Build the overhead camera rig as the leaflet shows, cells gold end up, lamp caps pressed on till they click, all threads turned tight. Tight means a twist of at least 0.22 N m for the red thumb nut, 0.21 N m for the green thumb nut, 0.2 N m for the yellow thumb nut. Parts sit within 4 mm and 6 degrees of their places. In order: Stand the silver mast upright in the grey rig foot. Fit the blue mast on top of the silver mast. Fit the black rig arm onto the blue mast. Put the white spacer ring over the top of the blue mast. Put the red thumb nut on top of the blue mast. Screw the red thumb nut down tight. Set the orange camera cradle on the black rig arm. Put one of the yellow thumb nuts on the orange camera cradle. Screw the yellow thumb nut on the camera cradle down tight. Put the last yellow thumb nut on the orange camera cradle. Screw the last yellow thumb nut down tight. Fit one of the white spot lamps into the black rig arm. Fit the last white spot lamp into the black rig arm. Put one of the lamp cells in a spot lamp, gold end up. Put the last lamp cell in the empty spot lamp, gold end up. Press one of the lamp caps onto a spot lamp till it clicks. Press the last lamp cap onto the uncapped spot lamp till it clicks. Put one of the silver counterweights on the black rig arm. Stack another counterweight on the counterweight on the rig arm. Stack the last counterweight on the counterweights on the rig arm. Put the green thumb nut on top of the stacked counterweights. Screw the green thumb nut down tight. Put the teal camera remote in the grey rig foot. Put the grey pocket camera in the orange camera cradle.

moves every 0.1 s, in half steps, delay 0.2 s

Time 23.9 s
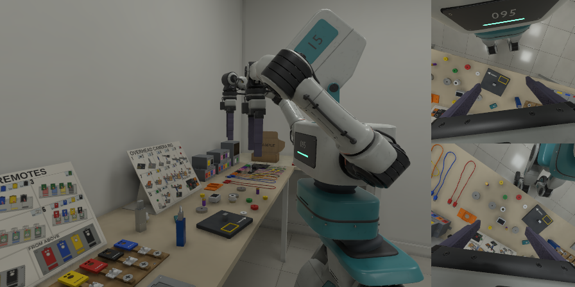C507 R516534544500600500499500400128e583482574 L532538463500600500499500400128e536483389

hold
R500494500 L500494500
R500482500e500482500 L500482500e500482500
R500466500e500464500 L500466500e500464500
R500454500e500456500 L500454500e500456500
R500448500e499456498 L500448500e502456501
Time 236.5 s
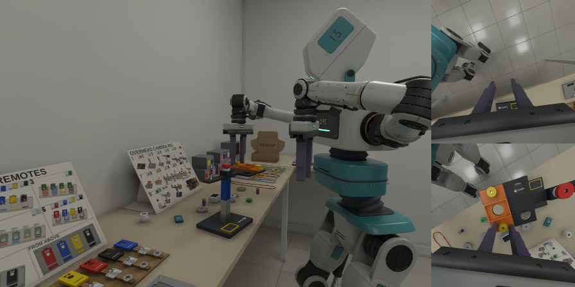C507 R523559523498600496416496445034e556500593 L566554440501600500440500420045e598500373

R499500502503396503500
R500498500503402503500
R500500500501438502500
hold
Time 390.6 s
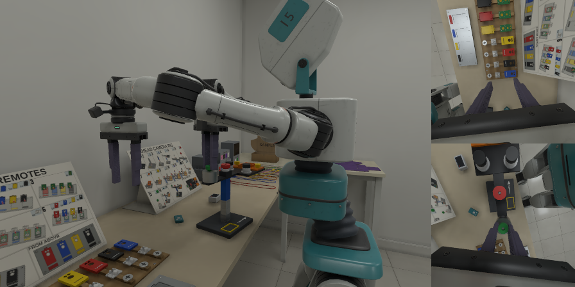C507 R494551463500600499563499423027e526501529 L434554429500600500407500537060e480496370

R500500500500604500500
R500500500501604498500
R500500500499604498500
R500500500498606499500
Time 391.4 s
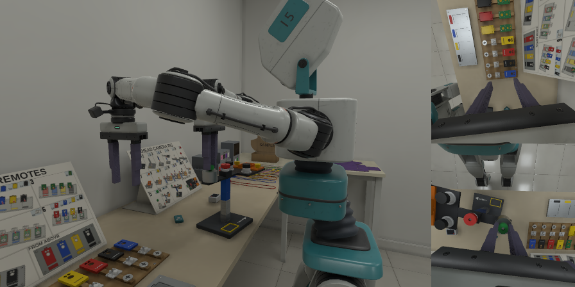C507 R494551463499600500440499420027e528496529 L434554429500600500407500537060e480496370

R500502500498604499500e508480502
R500502500498606499500
R500500500498606499500
R500500500498606499500
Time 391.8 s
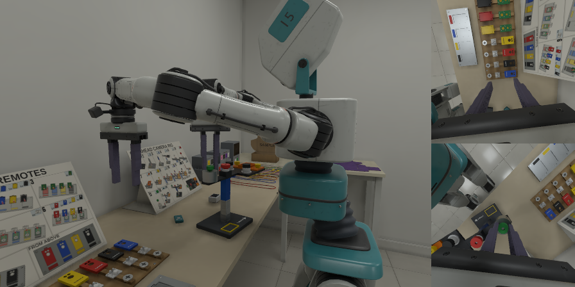C507 R494551463500600500400500498027e529491529 L434554429500600500407500537060e480497370

R500500500498604499500
R502500501498604499500
R502500501498606499500
R500502500498606499500
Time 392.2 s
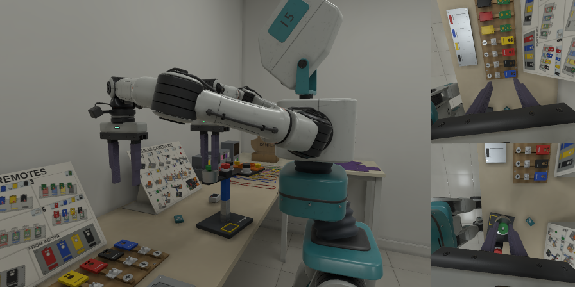C507 R494551463500600500422500563027e530488529 L434554429500600500407500537060e480497370

R500502500498604499500
R500502500498604499500
R502500501498606499500e512470493
R500500500498606499500
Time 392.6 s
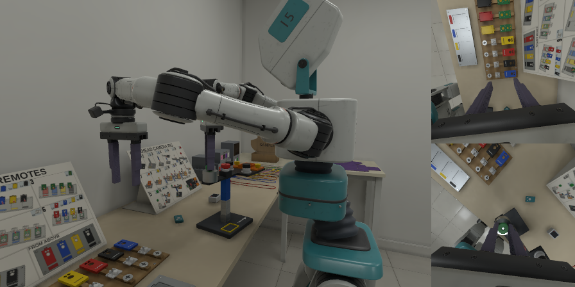C507 R494551463500600500501500600027e532482528 L434554429500600500407500537060e480497370

R501500498498604499500
R501500498498604499500
R500500500498606499500
R500500500498606499500
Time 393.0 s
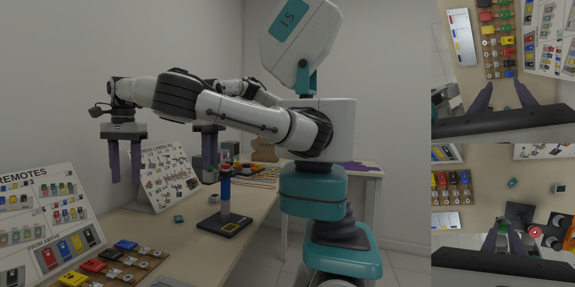C507 R494551463500600500566500576027e535477526 L434554429500600500407500537060e480497370

R500500500498606499500
R501500498498600499500
R502500499500562500500
R502500499501524498500
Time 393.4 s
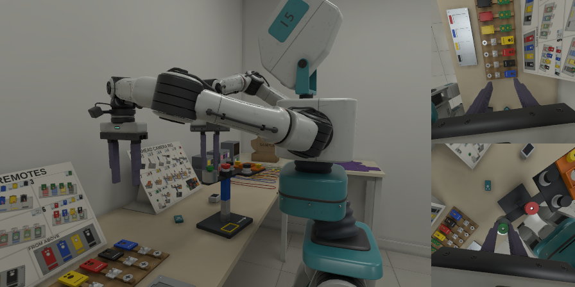C507 R494551463499600499600501506027e538472523 L434554429500600500407500537060e480497370

hold
hold
R502500499498496499500
R502500499498488499500
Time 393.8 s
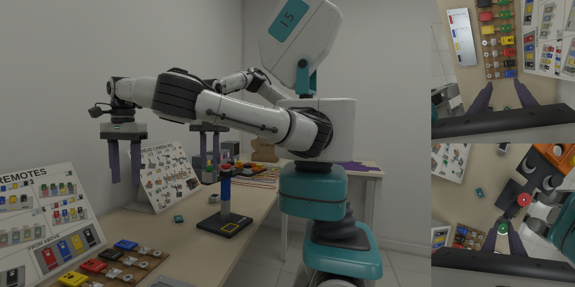C507 R494551463499600500598501479027e539470522 L434554429500600500407500537060e480497370

R502500501500490500500
hold
hold
R499500502502498501500
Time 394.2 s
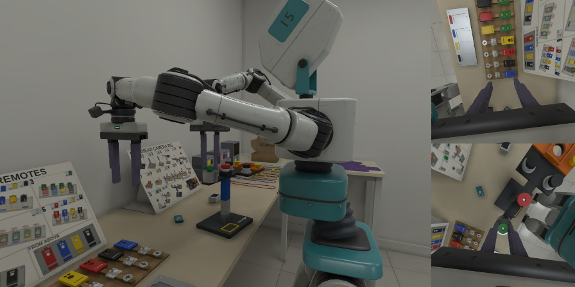C507 R494551463500600498599500484027e539470523 L434554429500600500407500537060e480497370

hold
hold
R499500502502498501510
hold
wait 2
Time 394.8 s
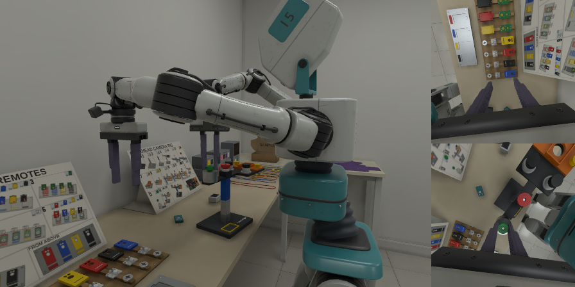C507 R494551463500600498599500485027e538470523 L434554429500600500407500537060e480497370

R501496498 L501502502500500500513
R501480498 L507510517500502500500
R499464502 L514518536502506501500
R492462519 L520528556502516499500
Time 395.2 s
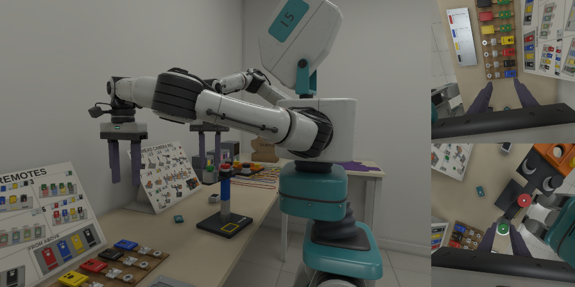C507 R494551463500600499599500486037e538470523 L434554429500600500407500537060e480497371

R485470537 L527538571505526497500
R471484560 L529542578507530496500
R463498581 L529540576507532496500
R460508590 L529538576506534495500
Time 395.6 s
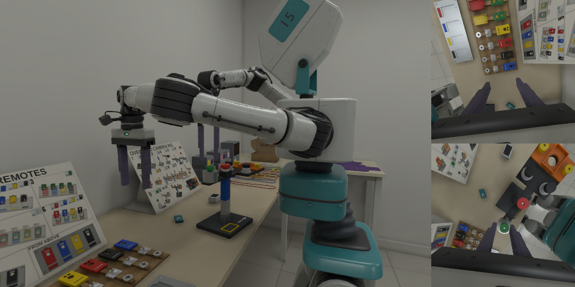C507 R492544467500600499599500486037e540468525 L439560441501600502412500548073e478499376

R461514593 L531540576506534495500
R459516592 L532540574506532494500
R459516592 L530540574508532494500
R460518590 L530540574506532495500
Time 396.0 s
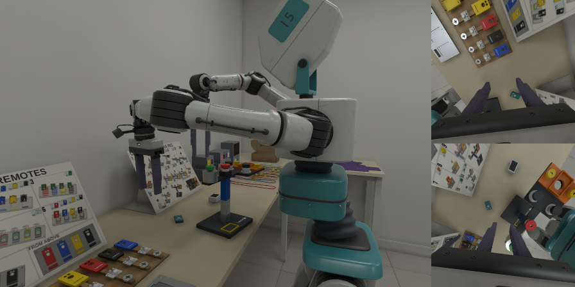C507 R484545486500600499599500486037e541472535 L445569457506600506427501569073e475503386

R460518590 L530540574506532495500
R460518590 L530542572506532494500
R460518590 L529544569504532493500
R460518590 L529548569504532495500
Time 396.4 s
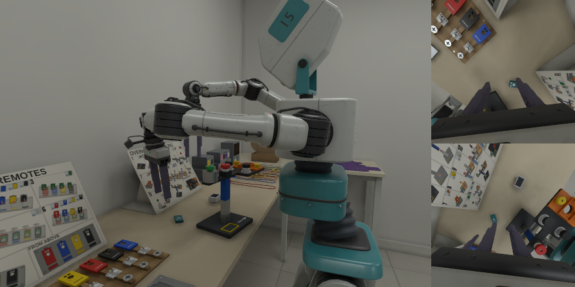C507 R475548506500600499599500486037e541478542 L452578474512599507446500584073e474509400

R461516588 L526552564504530495500
R465514579 L519554548503520497500
R471514567 L510550528502508499500
R481508542 L505536512500502500500
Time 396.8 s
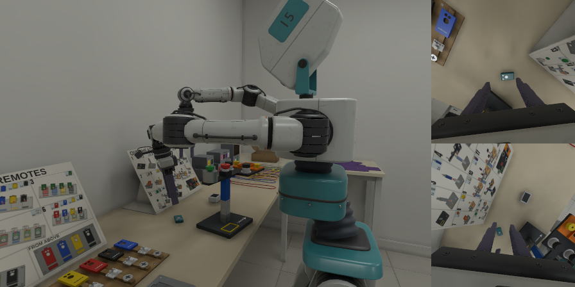C507 R467552526500600499599500486037e539485545 L459589489519598506469500595073e476516416

R489504522 L501522502
hold
hold
hold
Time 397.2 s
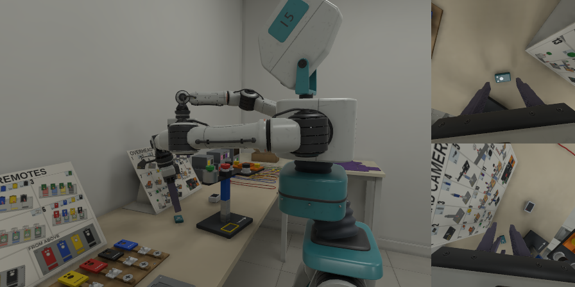C507 R462554537500600499599500486037e537489545 L460597493520598505472500596073e477521421

L500500500
R499500502
hold
R500500500
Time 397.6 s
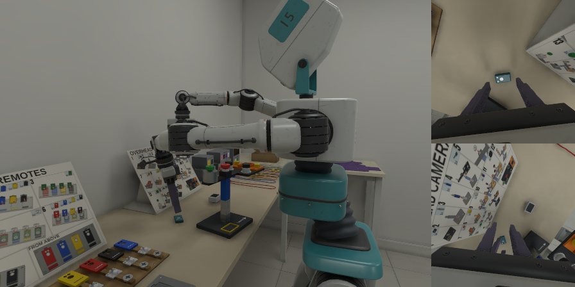C507 R462554537500600499599500486037e537489545 L460598493520598506472500596073e477521421

hold
L500504500
L504520501
L508538502
L510546503
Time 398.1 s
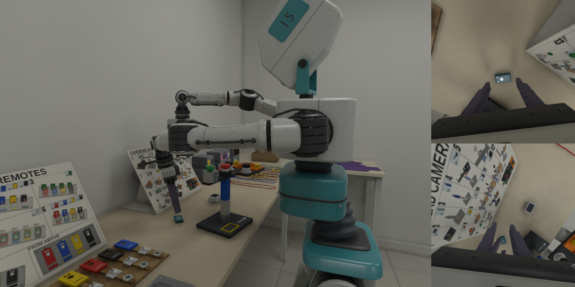C507 R462554537500600499599500486037e537489545 L460598493520598506472500596073e477521421

L510542503502500501460
L506528502502500501460
L502514501500500500460
hold
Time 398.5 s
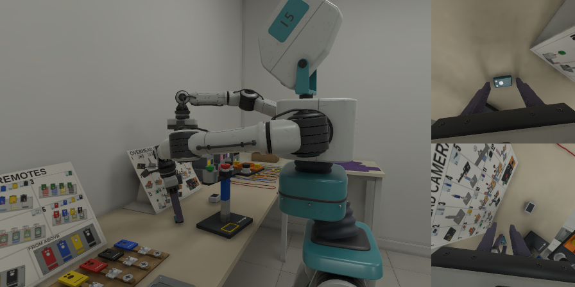C507 R462554537500600499599500486037e537489545 L463608493520598506472500596073e478526422

L500502500500500500460
L500500500500500500490
L501500498500500500490
L500500500500500500490
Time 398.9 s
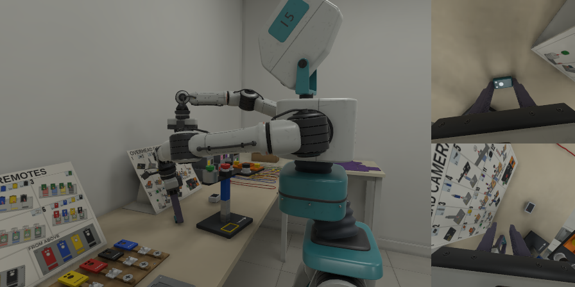C507 R462554537500600499599500486037e537489545 L463609493520598506472500596053e478527422

hold
hold
hold
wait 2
L500482500
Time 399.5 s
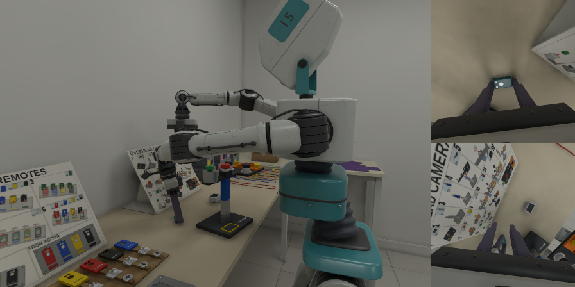C507 R462554537500600499599500486037e537489545 L463609493520598506472500596053e478527422

L500458500
L500434500
L500416500
L502408499e494446492
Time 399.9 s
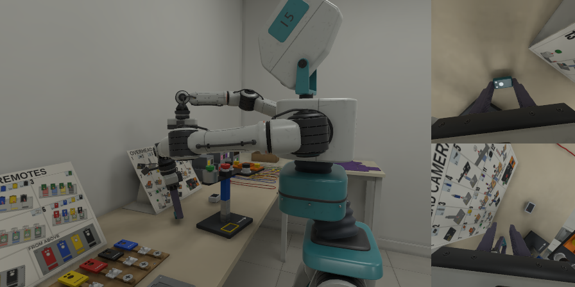C507 R462554537500600499599500486037e537489545 L463603493520598506472500596053e478524421

L502406499
L500406500
L500408500
L500408500
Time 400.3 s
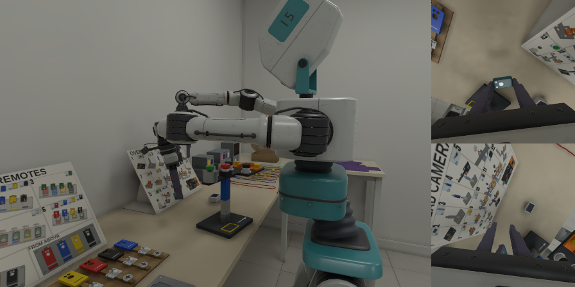C507 R462554537500600499599500486037e537489545 L463582493520598506472500596053e477513419

L500408500
L500420500
L502436501
L500460500
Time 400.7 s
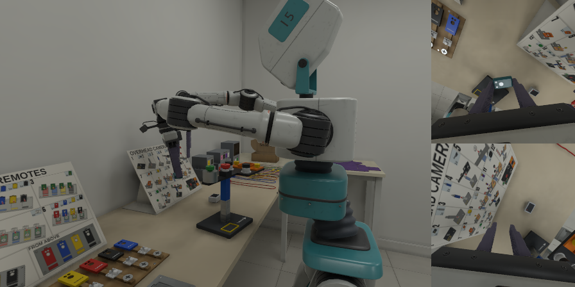C507 R462554537500600499599500486037e537489545 L463562493520598506472500596053e478504420

L500480500
hold
L499498502
hold
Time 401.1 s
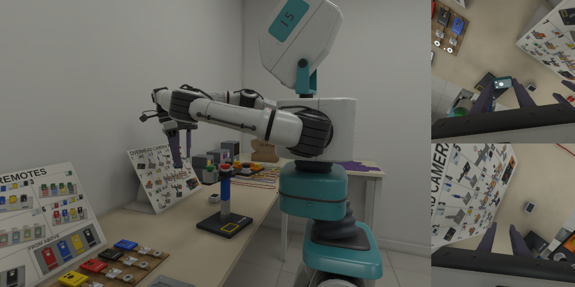C507 R462554537500600499599500486037e537489545 L463554493520598506472500596053e479499421

hold
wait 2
B496500505
B486500518
R501498496 L501498496 B472499536
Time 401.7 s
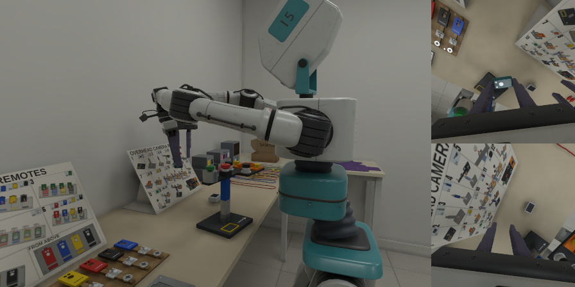C507 R462554537500600499599500486037e537489545 L463554493520598506472500596053e479499421

R502496492502500501500 B461498550
L504496495 B455498557
B456498556
B463498548
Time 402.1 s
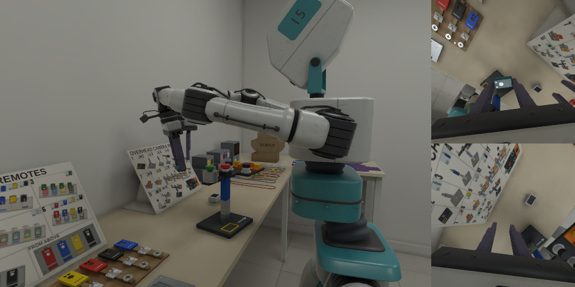C507 R464554520500600499600500495037e538489535 L469554477520598508463500593053e492499407

B475499533
B489500515
R496504505 L496504505
hold
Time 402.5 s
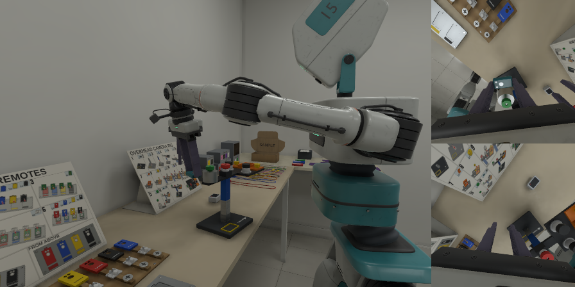C507 R471554495500600500600500510037e541489522 L482554454518598511450499587053e514499387

hold
R502498499
hold
hold
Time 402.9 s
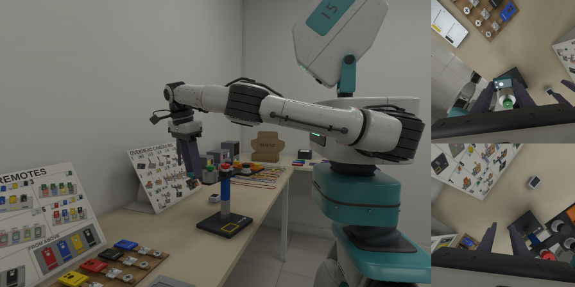C507 R470555496500600500599500510037e541489522 L481554454518598511450500586053e515499388

hold
hold
R509510517500496500540 L501480498500510500500
R521522536500490500540 L503460497500524500500
R529530550500480500540 L511454497500542500500
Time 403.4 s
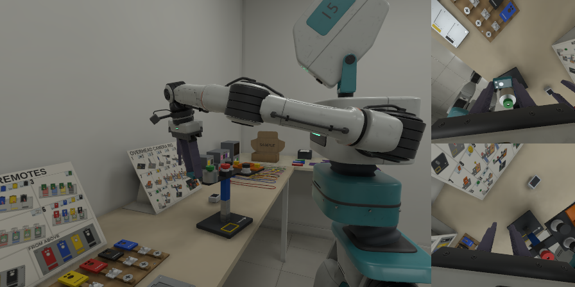C507 R470554496500600500599500510037e541489522 L482554454518598511450500586053e515499388

R531534555500470500535 L518460497500558500500
R531534557500466500500 L521468498500564500500
R531534555500464500500 L527474500498566499500
R531534555500464500500 L531478501500566500500e511472520
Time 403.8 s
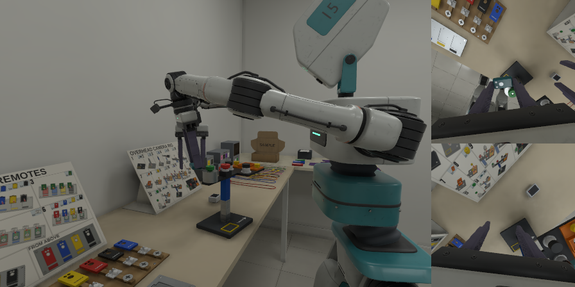C507 R476560505500600500597500525077e546489534 L484545453521598505478499598053e517495392

R531534555501464498500 L531482501500566500500e515462511
R531534555501464498500 L531484501500566500500e516462509
R531536555500464500500 L532488504500564500500e515470507
R529536555500466500500 L532492504500564500500e513472504
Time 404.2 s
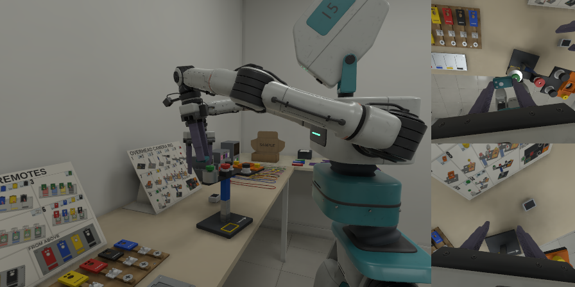C507 R484569519500600500584500554077e554493549 L491540453520598493534500594053e520487397

R529534555500466500500 L532494504500566500500e512474502
R530536553500464500500 L532498504501566498500e511478499
R532540554500464500500 L534502504501566498500e513476498
R530542553501464498500 L532504505500566500500e512478495
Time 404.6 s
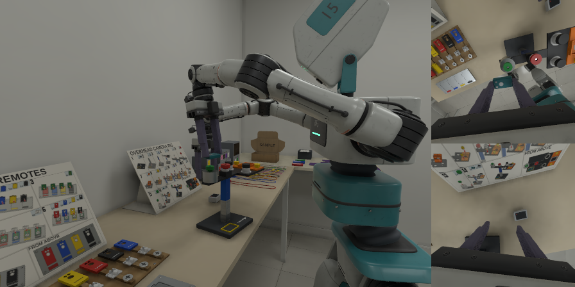C507 R490576530500600500569500572077e559496556 L497538453514598485571501570053e522482398

R527544550500466500500 L530506503500564500500
R521552540500476500500 L530510505501564498500
R517554528500486500500 L530514505501566498500
R508540515 L527518506500566500500
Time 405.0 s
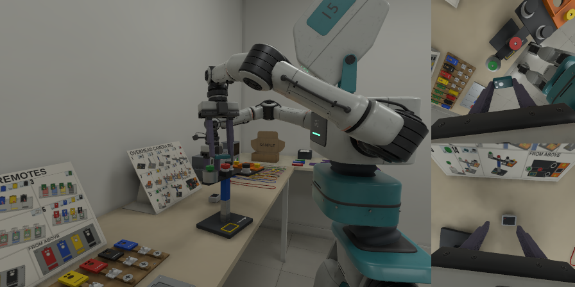C507 R496585542500600500547500588077e566501563 L504539454505598480596501527053e524478397

R503524505502498501500 L525520506500564500500
R500510500 L524522505501564498500
R498502499500500500500 L520524508501564498500
L519528508500564500500
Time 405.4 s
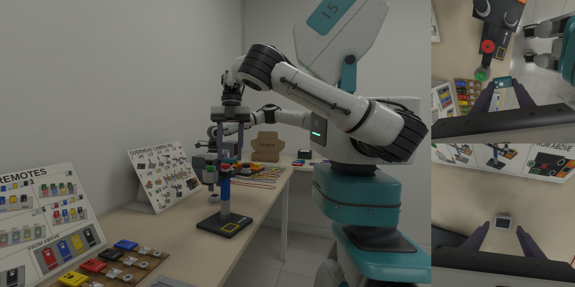C507 R499594545500600500541500591077e568505565 L511543455495598479597501477053e523479395

L516530509500566500500e493510489
L512532508500566500500e493512489
L508534509500564500500e490518486
L505536510501564498500e488522486
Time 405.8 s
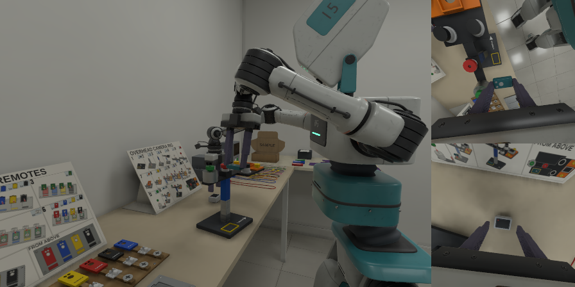C507 R498595545500600500541500591077e568505564 L515549457486598485574500432053e522481392

L503536509501566498500
L502536509500566500500
L502534509500566500500
L502536509500566500500
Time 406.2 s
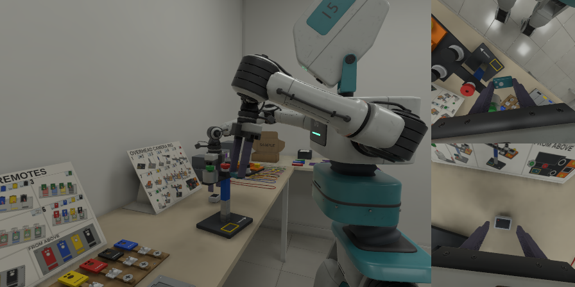C507 R498594545500600500541500591077e568505564 L516557459480598494532500405053e519486389

L500536508500566500500
L498538508500566500500
L497542510500562500500
L494560513500554500500
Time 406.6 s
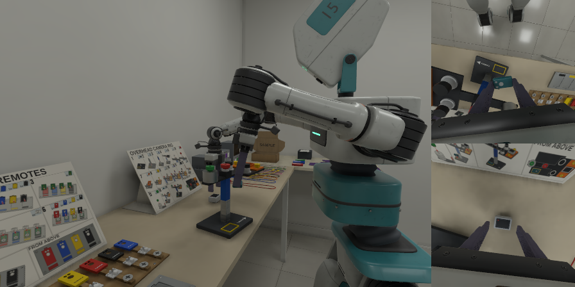C507 R498594545500600500541500591077e568505564 L517565461480598504481500402053e516493385

L488578513499540502500
L484592512499522502500
L484598512
L486592512
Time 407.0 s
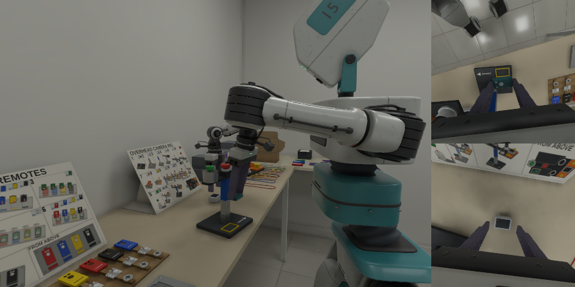C507 R498594545500600500541500591077e568505564 L514581464483598512443500418053e514505383

L486576510502500501500
L490550505
L495526503
hold
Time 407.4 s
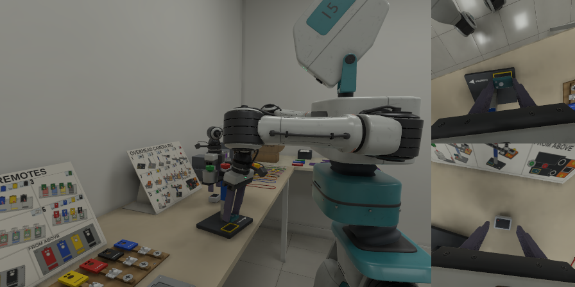C507 R498594545500600500541500591077e568505564 L512598466483598512441500419053e513514386

hold
hold
L500500500
hold
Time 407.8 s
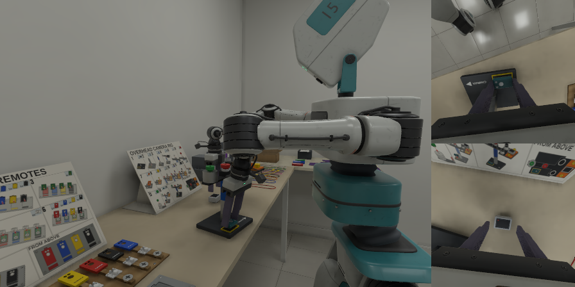C507 R498594545500600500541500591077e568505564 L511601467483598512441500419053e513516386

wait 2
L500504500
L500508500498502499500
L499510502
L500510500
L498510499
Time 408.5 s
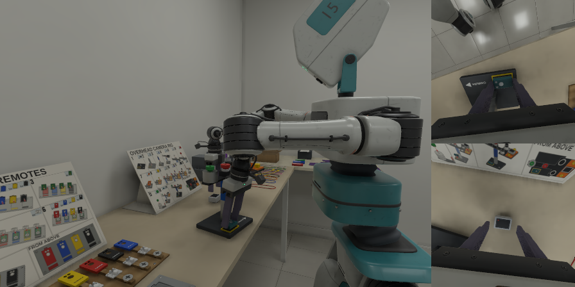C507 R498594545500600500541500591077e568505564 L511602467483598512441499420053e513516387

L498510499
hold
hold
R501522498 L500502500501500498510
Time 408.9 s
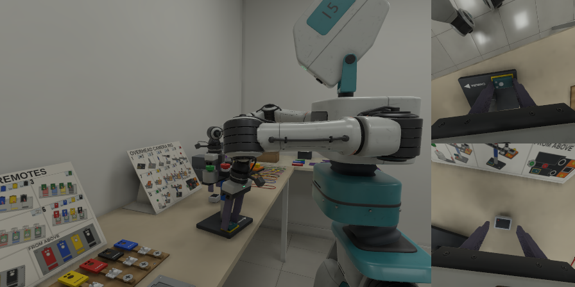C507 R498594545500600500541500591077e568505564 L511604467483598512441500419053e513517387

R501542498
R501548498 L500502500500500500500
R499542498500500500460
R501530498500500500460
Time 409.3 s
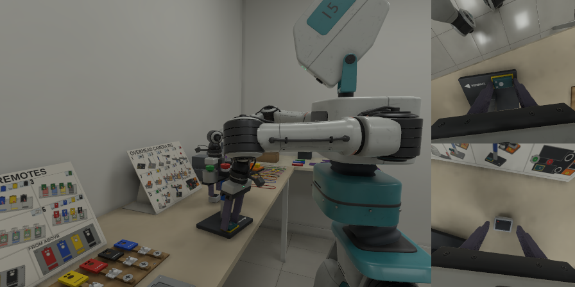C507 R498600545500600500541500591077e567507564 L511604467484598512441500419063e513517387

R500514500499500502460 L500500500
R499504502499500502460
R500502500500500500490
R500502500500500500490
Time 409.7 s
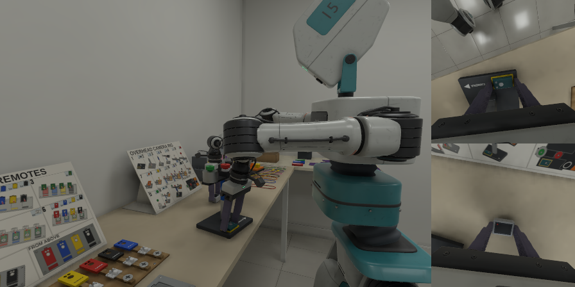C507 R498606545500600500541500591057e566510564 L511604467483598512441500420063e513517387

R500502500500500500490 L500500500
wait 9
L498500501
hold
hold
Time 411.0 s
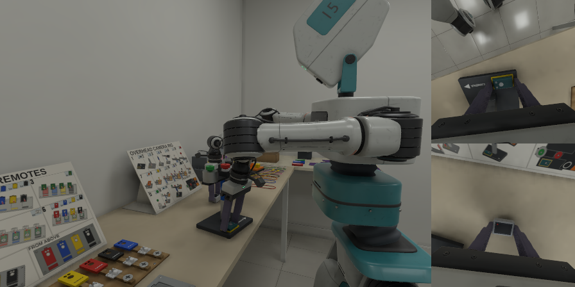C507 R498606545500600500541500591057e566510564 L511604467483598512441500420063e513517387

hold
R500478500 L505482497e499482498
R500452500 L508460488
R501420498500504500500 L512446466499500498500
